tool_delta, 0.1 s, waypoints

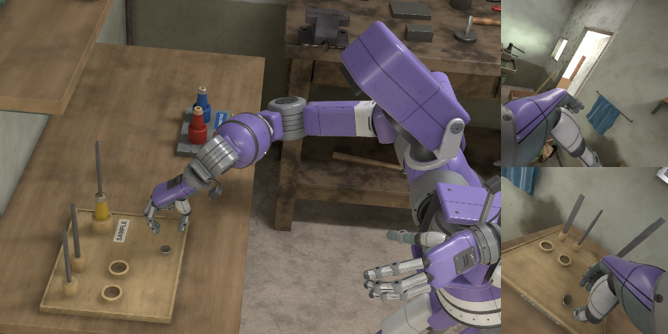R -108 1206 1310, 0 100 -1, -100 0 -2, 39, tips 15 20 124, 24 74 125, 7 74 125, -10 40 66. L 261 835 863, -85 38 37, 43 7 90, 96, tips 15 12 123, 21 -106 124, 4 -106 125, -13 -107 122. Base. Camera 1291, 4 61 79, 100 -6 0

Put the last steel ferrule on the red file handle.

R501500502500500500499t500500500i500500500m500500500r500500500 L500500500 B500500500
